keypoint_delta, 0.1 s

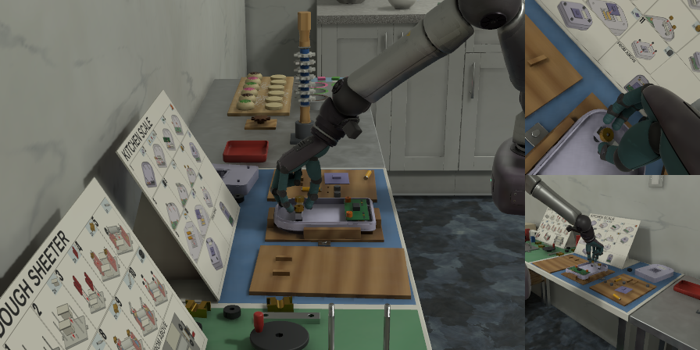R 58 584 1506, 1 100 0, -98 1 -18, 24, tips 15 28 125, 24 66 125, 6 66 125, -10 41 64, -21 39 59. Base. Camera 641, -1 33 94, 100 2 0

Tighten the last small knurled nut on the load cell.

R500499500482501521513501481t500500500i500500500m500500500r500500501l500500501 B500500500
